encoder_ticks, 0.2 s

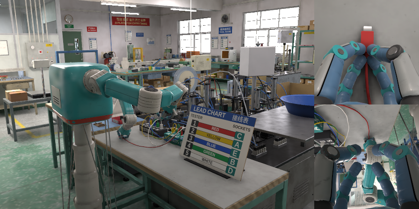R joints 24 78 -27 113 -63 73 74, 358 -301 244, -7 65 -76, -69 52 51, 25, tips 0 -19 123, 19 0 123, 0 19 123, -19 0 123. L joints 75 6 -115 82 -99 93 142, 313 154 14, 0 70 -72, 72 49 48, 6, tips 0 10 123, 11 0 124, 0 -10 121, -10 0 121. Torso joints 542. Base. Camera -445 -1545 628, 52 83 -21, 85 -53 -2
2325,2939,1745,3330,1331,2875,2887,25,0,-19,123,19,0,123,0,19,123,-19,0,123,2899,2114,738,2980,921,3111,3668,6,0,10,123,11,0,124,0,-10,121,-10,0,121,542,0,0,2048

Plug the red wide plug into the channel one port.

2325,2939,1745,3330,1332,2875,2887,25,0,-18,123,18,0,123,0,20,123,-19,0,123,2905,2122,740,2996,924,3113,3674,0,0,4,120,2,0,119,0,-5,119,-6,0,120,542,0,0,2048
